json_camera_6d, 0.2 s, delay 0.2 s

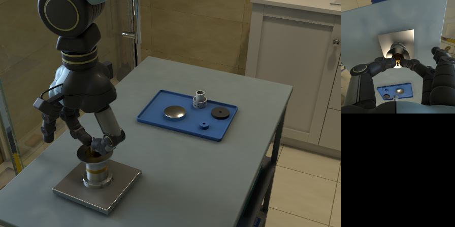R -149 60 810, 0 83 56, -79 -35 51, 7, tips 0 -17 158, 30 94 177, 0 14 161, -30 94 177. Camera 1462, 0 -82 -57
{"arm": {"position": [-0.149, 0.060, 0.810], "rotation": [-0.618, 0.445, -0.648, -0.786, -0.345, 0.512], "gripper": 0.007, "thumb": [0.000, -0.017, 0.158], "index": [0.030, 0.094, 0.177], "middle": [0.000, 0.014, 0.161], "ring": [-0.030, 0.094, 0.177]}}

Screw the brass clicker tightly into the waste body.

{"arm": {"position": [-0.146, 0.058, 0.816], "rotation": [-0.996, 0.050, -0.069, -0.085, -0.564, 0.821], "gripper": 0.000, "thumb": [0.000, -0.001, 0.148], "index": [0.030, 0.094, 0.176], "middle": [0.000, -0.014, 0.141], "ring": [-0.030, 0.094, 0.176]}}
